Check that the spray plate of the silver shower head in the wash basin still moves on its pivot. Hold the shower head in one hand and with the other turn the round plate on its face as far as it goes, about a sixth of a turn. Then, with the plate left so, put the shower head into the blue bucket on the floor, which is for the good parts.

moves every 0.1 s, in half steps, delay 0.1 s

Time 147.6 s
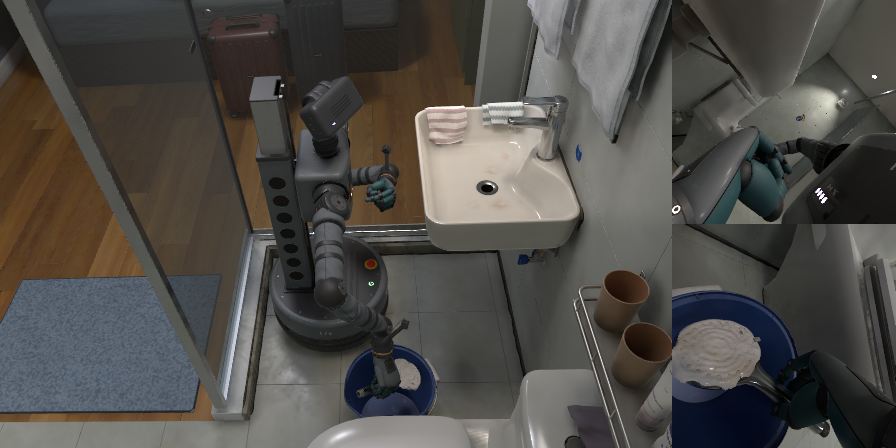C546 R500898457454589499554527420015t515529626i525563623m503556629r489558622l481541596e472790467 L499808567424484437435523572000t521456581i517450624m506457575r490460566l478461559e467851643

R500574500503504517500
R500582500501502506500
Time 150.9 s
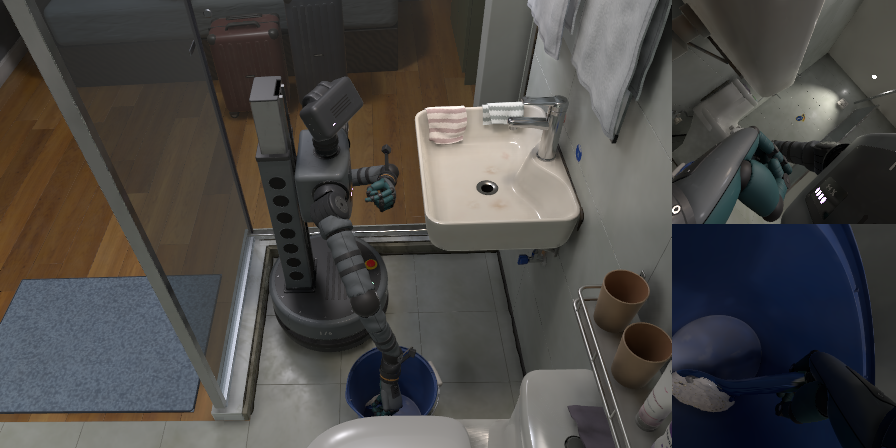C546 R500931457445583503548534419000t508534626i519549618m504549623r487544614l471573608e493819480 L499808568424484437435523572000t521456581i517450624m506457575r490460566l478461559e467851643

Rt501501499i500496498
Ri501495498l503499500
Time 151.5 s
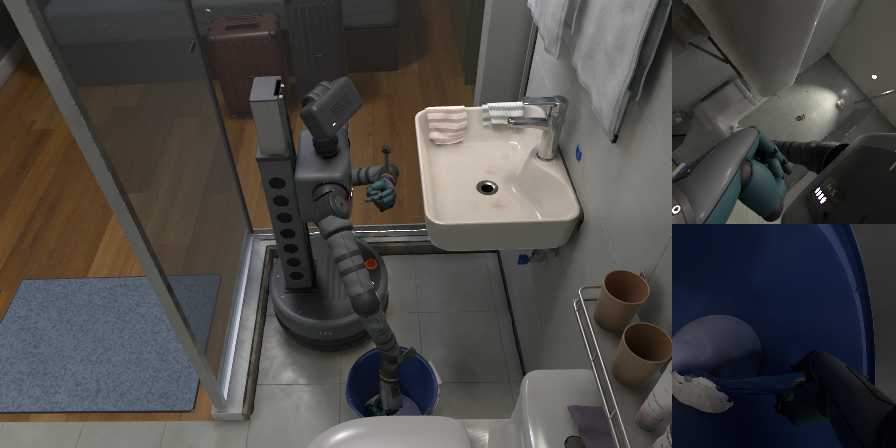C546 R499931457445583503548534419000t510536625i520543616m504549623r488543614l471573608e493819480 L499808568424484437435523572000t521456581i517450624m506457575r490460566l478461559e467851643

Rt501498500i500504502m500502500r499503502l503502500
Rt501496500i500504502
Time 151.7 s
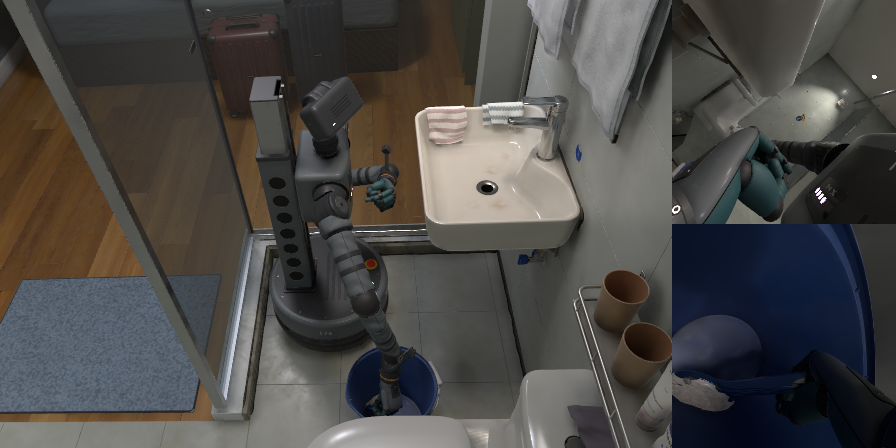C546 R499931457445583503548534419000t509536625i519542616m504549623r488543614l471573608e493819480 L499808568424484437435523572000t521456581i517450624m506457575r490460566l478461559e467851643

Rt500493501r499503502
Rt498491501i500504502m500504502r499503502l503501500
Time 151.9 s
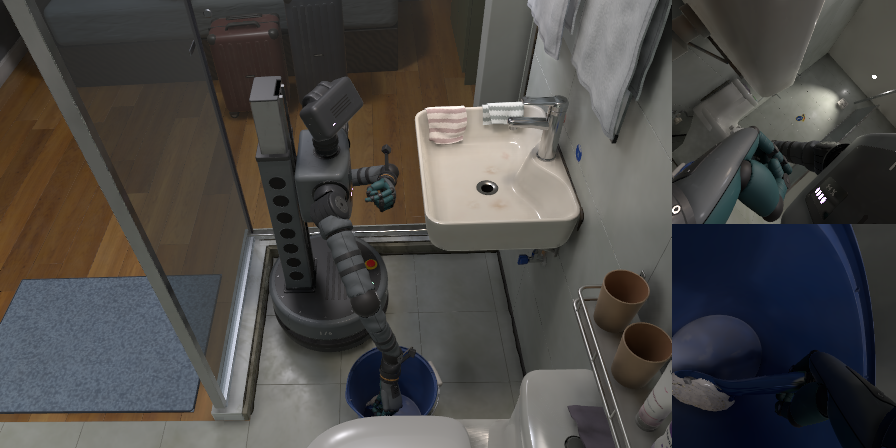C546 R499931457445583503548534419000t510533625i519546618m504550623r487545615l472575608e493819480 L499808568424484437435523572000t521456581i517450624m506457575r490460566l478461559e467851643

Rt498491501i500504502r499503502
Rt498491501m500504502r499504502
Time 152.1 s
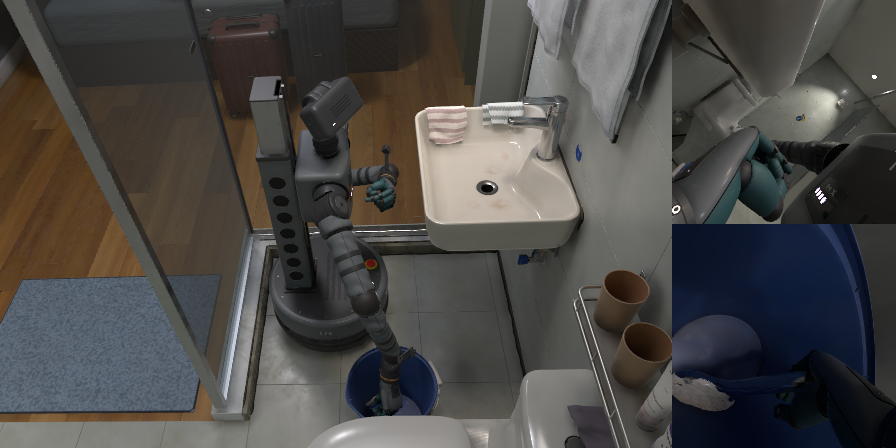C546 R499931457445583503548534419007t509528626i519548619m504552624r487546616l472575608e493819480 L499808568424484437435523572000t521456581i517450624m506457575r490460566l478461559e467851643

Rt498491501i500504502m500504502
Rt498491500i499504502m500504502r499504502l502500500
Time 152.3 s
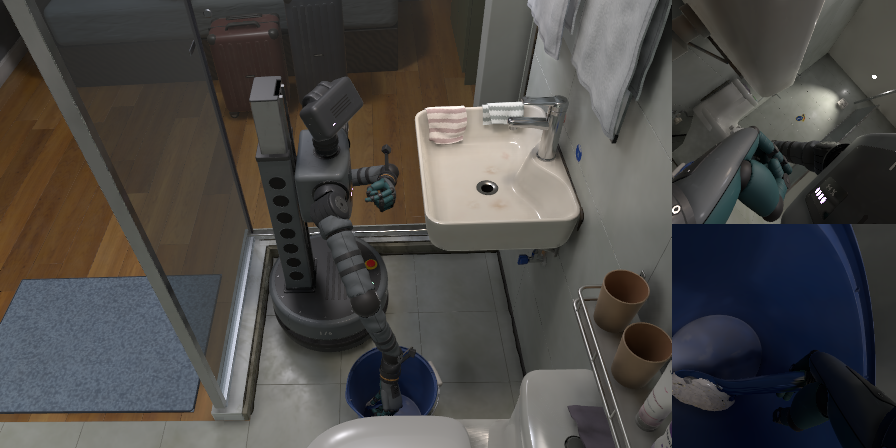C546 R499931457445583503548534419015t508522627i519550620m504554625r487547617l472576608e493819480 L499808568424484437435523572000t521456581i517450624m506457575r490460566l478461559e467851643

Rt498491500i499504502m500504502
Rt498491499i499504501m500503501r499504502
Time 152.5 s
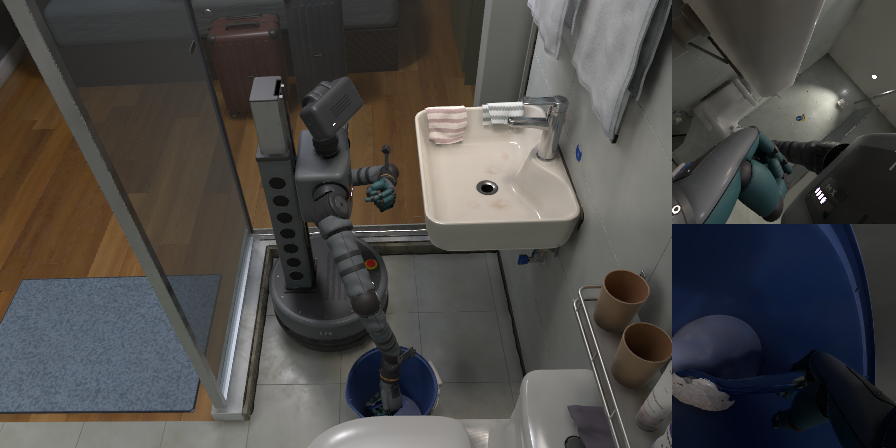C546 R499931457445583503548534419023t507517627i519553621m504557626r487548618l472576608e493819480 L499808568424484437435523572000t521456581i517450624m506457575r490460566l478461559e467851643

Rt498491499i500504501m500503500l502500500
Rt499491499i500504502m500503501r500504502
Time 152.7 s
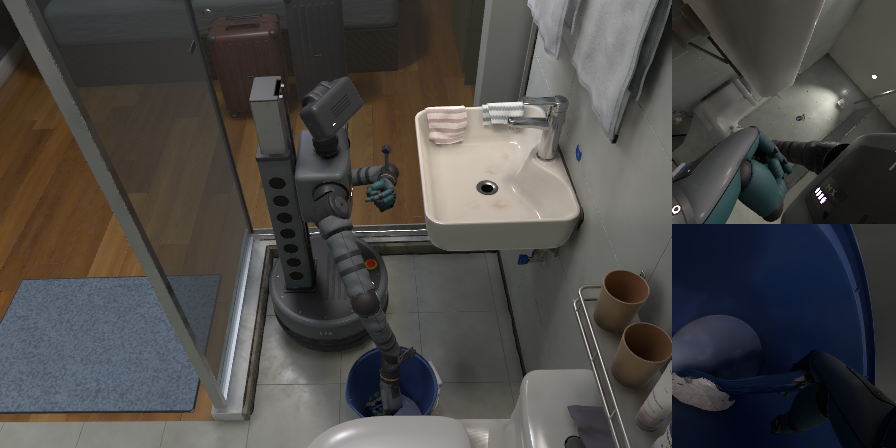C546 R499931457445583503548534419031t506511626i518555622m504559627r486550618l472577608e493819480 L499808568424484437435523572000t521456581i517450624m506457575r490460566l478461559e467851643

Rt499490499i500504502m500503501r500504502
Rt498485497i499518504m500514502r501518506l501503501
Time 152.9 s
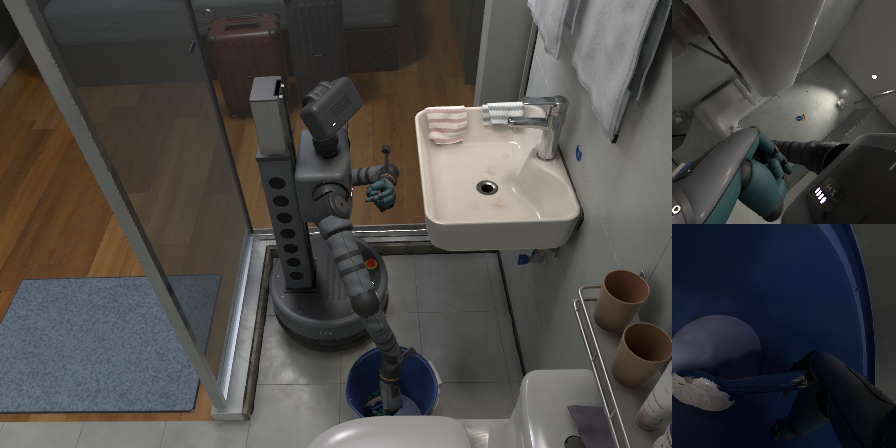C546 R499931457445583503548534419039t505506626i518558623m504561628r487552619l472577608e493819480 L499808568424484437435523572000t521456581i517450624m506457575r490460566l478461559e467851643

R502500500499502496500i499518503r502518505l501503501
R506500499496504491500i499519502m500514501r502517504l501504501
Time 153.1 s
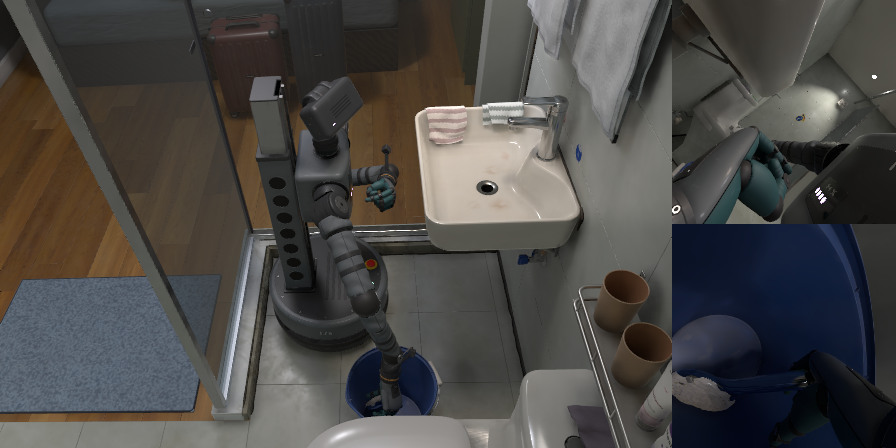C546 R500931457445584503548534419056t504497624i518568626m504568629r487561623l473579609e493819480 L499808568424484437435523572000t521456581i517450624m506457575r490460566l478461559e467851643

R508500500493508486500i500519500m500514500r501515501l500504500
R511498498492510482500i500518499m500514500r500514500l499505500
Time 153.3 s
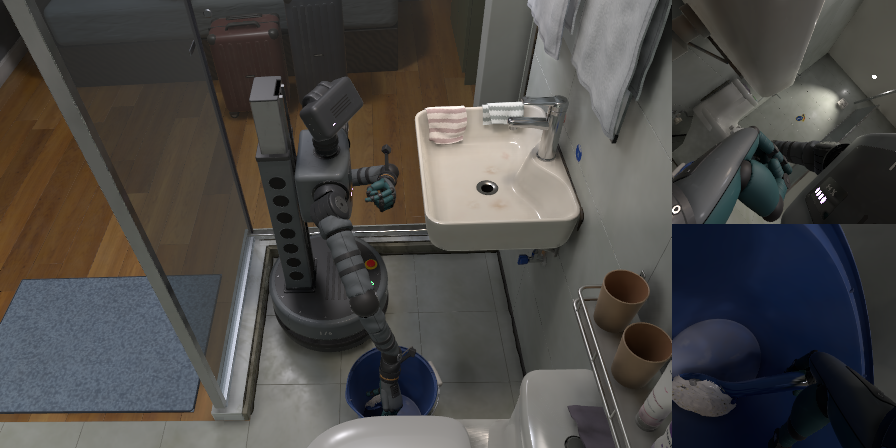C546 R501931457449586502547530417070t503493623i517579627m504576629r488571625l473581609e493819480 L499808568424484437435523572000t521456581i517450624m506457575r490460566l478461559e467851643

R513498499492510480500i500514499m500514499r500514499
R513498499492510478500i500509499m500514498r500514498
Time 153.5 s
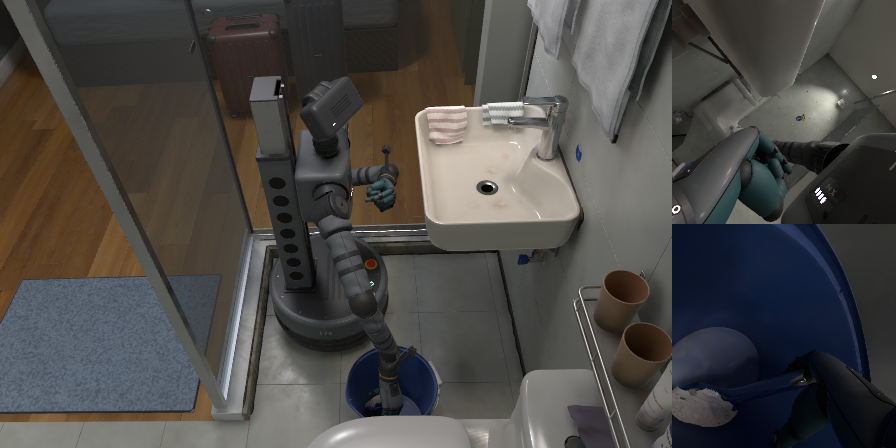C546 R502931456455589501546524415081t503492623i518591626m504586629r488581625l472585609e492819479 L499808568424484437435523572000t521456581i517450624m506457575r490460566l478461559e467851643

R513500499492512478500i500506500m501514498r500514498
R511500498490512478500i500506499m501514497r499513497
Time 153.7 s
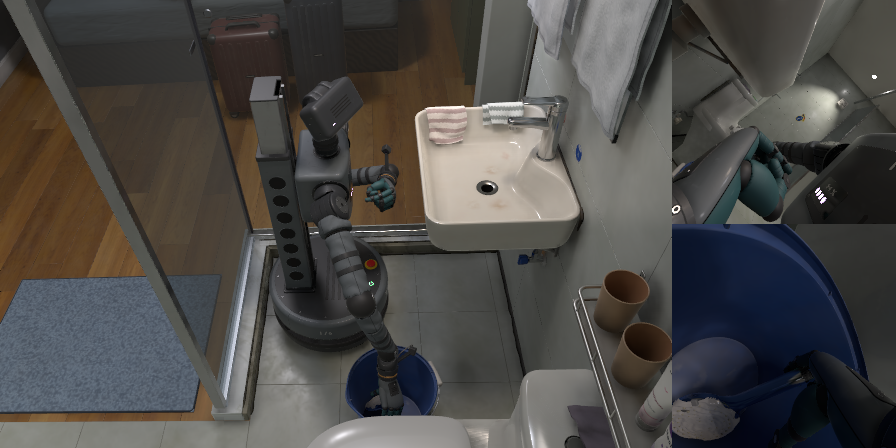C546 R504931456463593500544518412089t503492623i518597626m504595628r488589624l472586609e490818478 L499808568424484437435523572000t521456581i517450624m506457575r490460566l478461559e467851643

R511500498490510478500i500506499m500513497r499509498
R513502499492510480500i500505498m500506498
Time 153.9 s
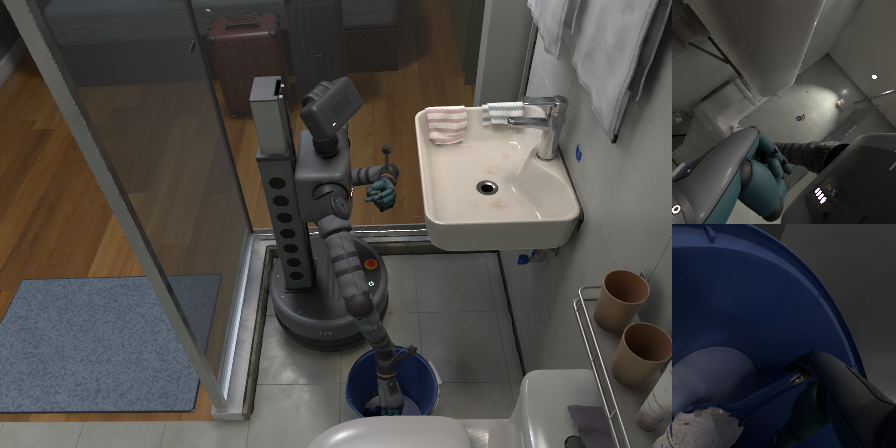C546 R505931456471596498542511410095t503492623i518601625m505604626r488598622l472586609e489819478 L499808568424484437435523572000t521456581i517450624m506457575r490460566l478461559e467851643

R511504498492512480500m500501499
R511506498492512478500i500501500m500498500
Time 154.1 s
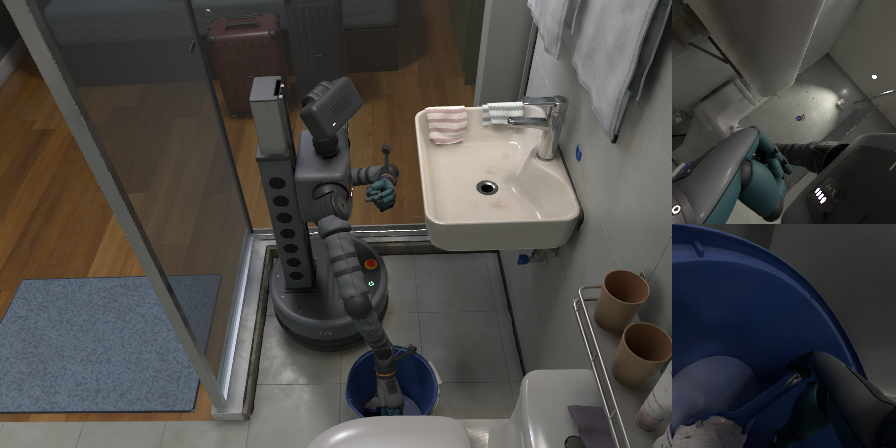C546 R507931456476597497540507408096t503492623i518604625m504608625r487601622l472586609e488819478 L499808568424484437435523572000t521456581i517450624m506457575r490460566l478461559e467851643

R511508498490510478500
R513510499490510479500
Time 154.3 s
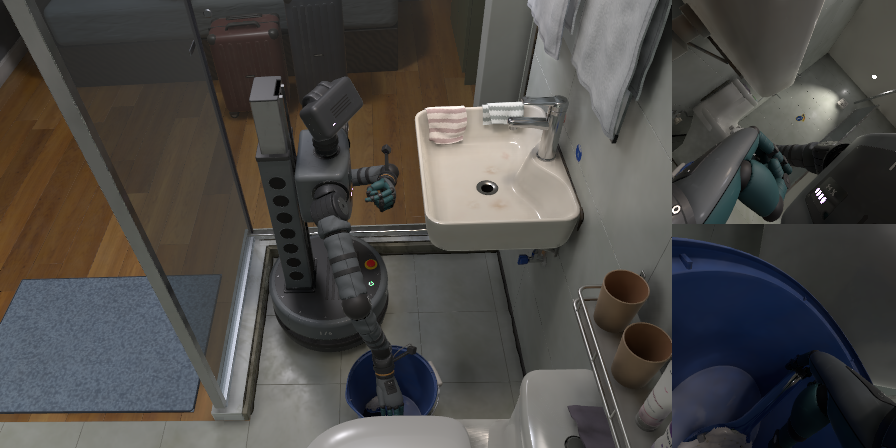C546 R508932455486599494535500406096t503492623i518605624m504607625r487601622l472586609e487821479 L499808568424484437435523572000t521456581i517450624m506457575r490460566l478461559e467851643

R513510497490512479500m499498501
R511506498492510480500
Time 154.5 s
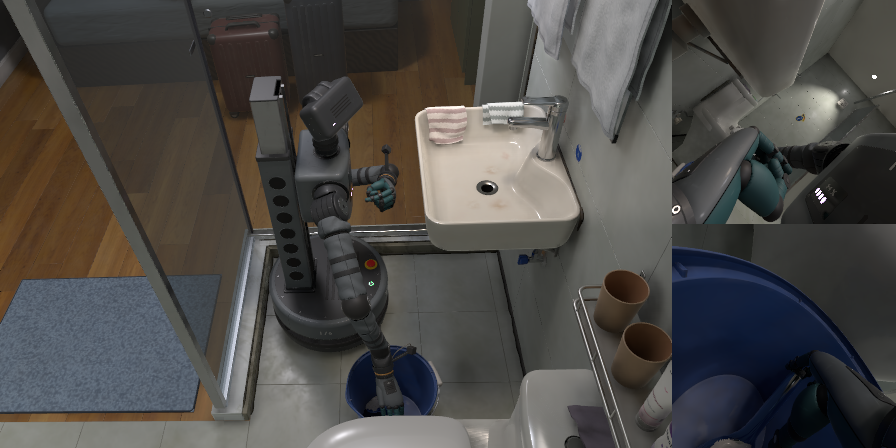C546 R510933455493599491531493405096t503492623i518605624m504607625r487601622l472586609e487823480 L499808568424484437435523572000t521456581i517450624m506457575r490460566l478461559e467851643

R506502499493508484500
R504498499496506489500
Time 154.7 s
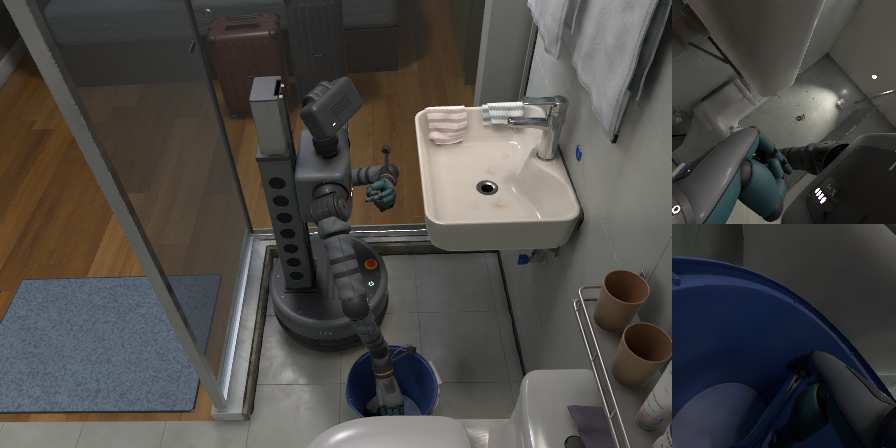C546 R512933454500599488527489404096t503492623i518605624m504606626r487601622l472586609e486825482 L499808568424484437435523572000t521456581i517450624m506457575r490460566l478461559e467851643

R502500498
Rm501501499
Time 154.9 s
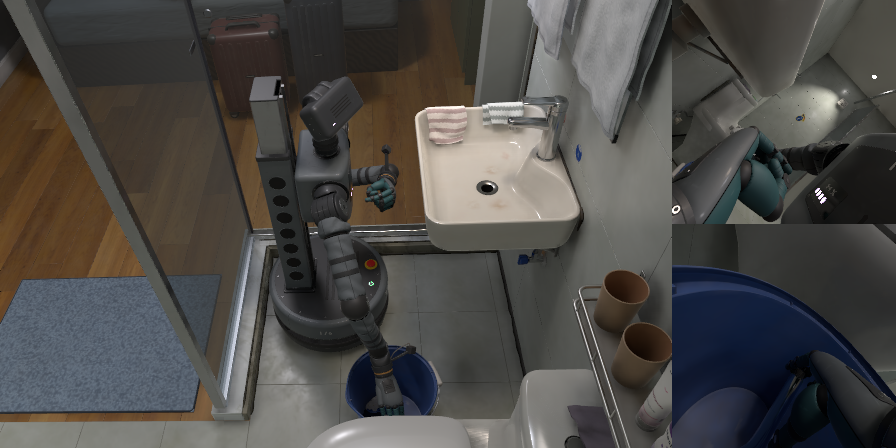C546 R512933454503599487525487404096t503492623i518605624m503605626r487601622l472586609e486826482 L499808568424484437435523572000t521456581i517450624m506457575r490460566l478461559e467851643

hold
R500500500m502502498
R500498500m501502499
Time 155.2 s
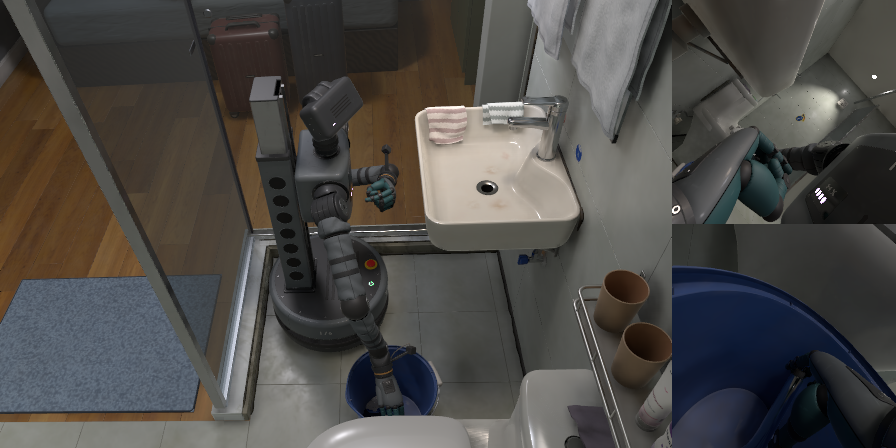C546 R512933454503599487524487404096t503492623i518605624m504606625r487601622l472586609e486826482 L499808568424484437435523572000t521456581i517450624m506457575r490460566l478461559e467851643

R500496500
R500492498m499500501
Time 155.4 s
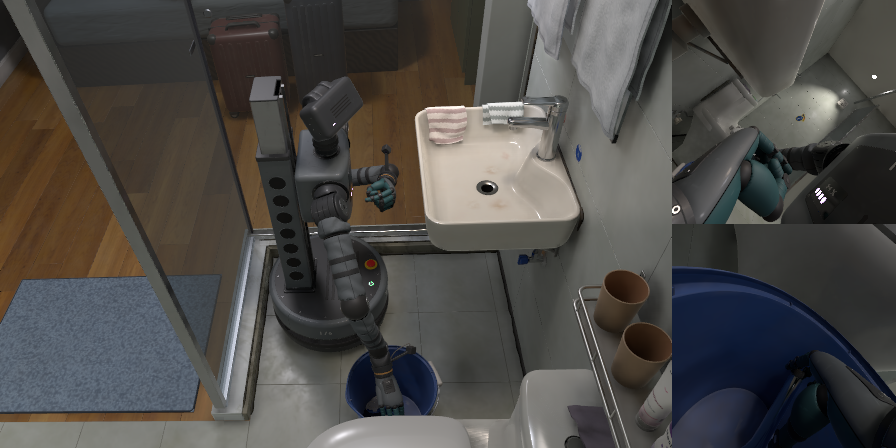C546 R512933454503599487524487404096t503492623i518605624m505608624r487601622l472586609e486826482 L499808568424484437435523572000t521456581i517450624m506457575r490460566l478461559e467851643

R500486498m498498502e488488489
R500482498m498496503e484486486
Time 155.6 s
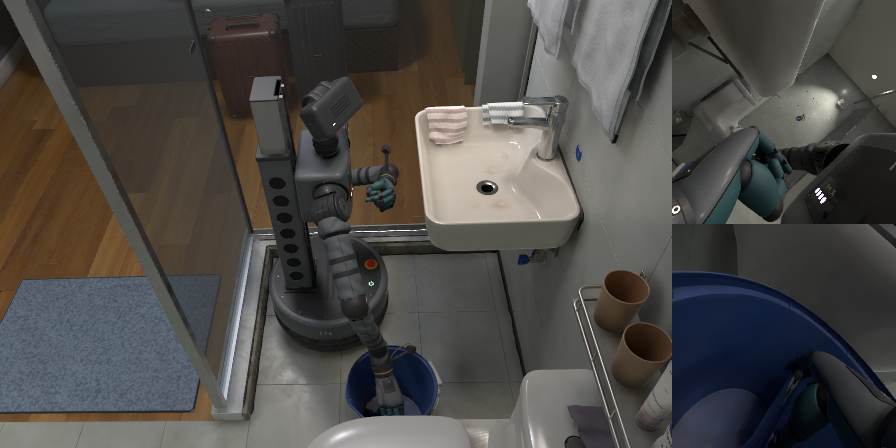C546 R512932454503599487524487404096t503492623i518605624m505608624r487601622l472586609e486825481 L499808568424484437435523572000t521456581i517450624m506457575r490460566l478461559e467851643

R498482498m498494503e491482486
R500480498m499494502
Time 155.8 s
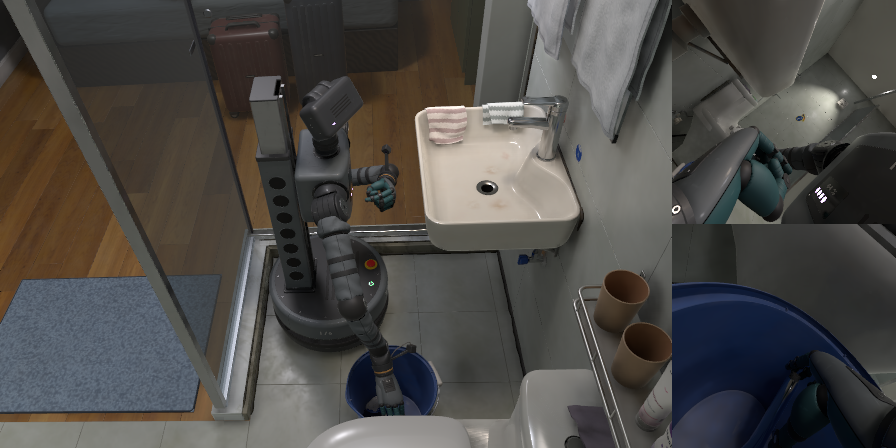C546 R512929454503599487524487404096t503492623i518605624m503607626r487601622l472586609e484824480 L499808568424484437435523572000t521456581i517450624m506457575r490460566l478461559e467851643

R500480498m501499499
R500480498i501500500m501503498
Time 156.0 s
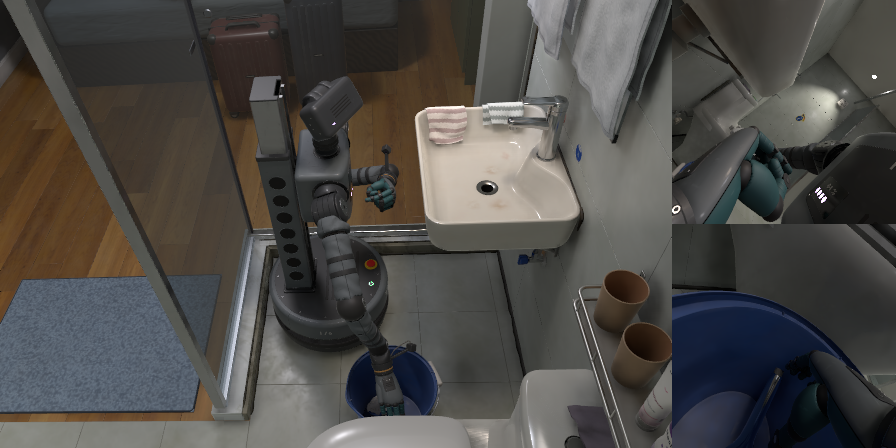C546 R512928454503599487525487404096t503492623i518605624m503604627r487601622l472586609e484821479 L499808568424484437435523572000t521456581i517450624m506457575r490460566l478461559e467851643

R500476498i502501500m501504498
R500468498i503501500
